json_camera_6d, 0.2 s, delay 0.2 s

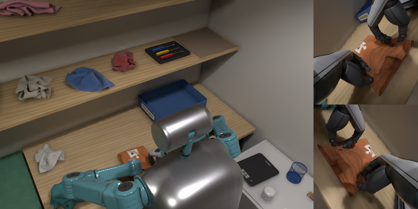R -10 332 1584, -4 76 65, -76 -44 47, 21, tips 15 27 124, 21 63 125, 4 63 125. L -123 373 1529, -4 76 65, 26 64 -72, 17, tips 16 -30 124, 21 -62 126, 4 -64 125. Base. Camera 1311, 4 -76 -65
{"right": {"position": [-0.010, 0.332, 1.584], "rotation": [-0.645, 0.478, -0.596, -0.763, -0.445, 0.469], "gripper": 0.021, "thumb": [0.015, 0.027, 0.124], "index": [0.021, 0.063, 0.125], "middle": [0.004, 0.063, 0.125]}, "left": {"position": [-0.123, 0.373, 1.529], "rotation": [0.966, -0.137, 0.220, 0.256, 0.639, -0.725], "gripper": 0.017, "thumb": [0.016, -0.030, 0.124], "index": [0.021, -0.062, 0.126], "middle": [0.004, -0.064, 0.125]}, "base": [0.000, 0.000, 0.000]}

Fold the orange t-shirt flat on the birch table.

{"right": {"position": [-0.010, 0.332, 1.584], "rotation": [-0.645, 0.478, -0.596, -0.763, -0.446, 0.468], "gripper": 0.007, "thumb": [0.016, 0.033, 0.125], "index": [0.021, 0.054, 0.126], "middle": [0.004, 0.054, 0.126]}, "left": {"position": [-0.123, 0.374, 1.529], "rotation": [0.966, -0.137, 0.220, 0.256, 0.639, -0.725], "gripper": 0.003, "thumb": [0.015, -0.037, 0.124], "index": [0.021, -0.053, 0.126], "middle": [0.004, -0.055, 0.125]}, "base": [0.000, 0.000, 0.000]}
